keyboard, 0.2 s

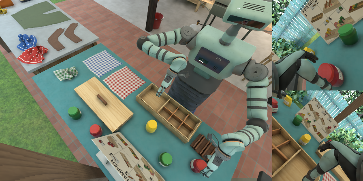R 219 666 449, 0 100 0, -68 0 -73, 81, tips 13 -10 103, 18 89 104, 3 90 105. L 414 754 46, -1 100 0, 51 0 86, 75, tips 13 5 105, 18 -83 105, 3 -83 105. Base. Camera 1646, 6 83 55, 100 -7 0

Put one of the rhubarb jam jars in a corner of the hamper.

L> d1 f9 w1 x1
